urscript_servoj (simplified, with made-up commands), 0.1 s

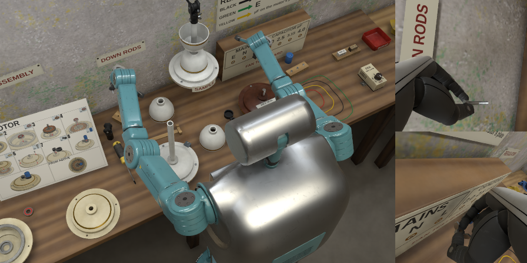R joints 59 11 -3 41 -22 -73 67, 659 -410 998, 13 5 -99, 38 -92 0, 2, tips 18 34 106, 19 57 108, 6 45 63. L joints 67 7 -29 46 14 -60 -23, 724 223 1081, 25 43 -87, -86 50 0, 0, tips 15 -37 124, 16 -58 125, 7 -45 63. Torso joints 423. Base. Camera -373 444 2452, 47 -26 -84, -46 -89 1
right: servoj([1.0368, 0.1843, -0.0498, 0.7071, -0.3761, -1.2759, 1.1661])
right: rq_move(250)
right: set_thumb([0.018, 0.034, 0.106])
right: set_index([0.019, 0.057, 0.108])
right: set_middle([0.006, 0.045, 0.063])
left: servoj([1.1717, 0.1184, -0.4980, 0.7950, 0.2465, -1.0508, -0.3998])
left: rq_move(255)
left: set_thumb([0.015, -0.037, 0.124])
left: set_index([0.016, -0.058, 0.125])
left: set_middle([0.007, -0.045, 0.063])
set_torso([0.423])
set_base([0.000, 0.000, 0.0000])

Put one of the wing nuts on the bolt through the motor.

right: servoj([1.0530, 0.1747, -0.0420, 0.6251, -0.3974, -1.2246, 1.1862])
right: rq_move(254)
right: set_thumb([0.018, 0.038, 0.105])
right: set_index([0.019, 0.053, 0.106])
left: servoj([1.1691, 0.0973, -0.4748, 0.7311, 0.2288, -1.0080, -0.4198])
left: set_thumb([0.016, -0.050, 0.119])
left: set_index([0.018, -0.045, 0.120])
set_torso([0.448])
set_base([0.000, 0.000, -0.0001])
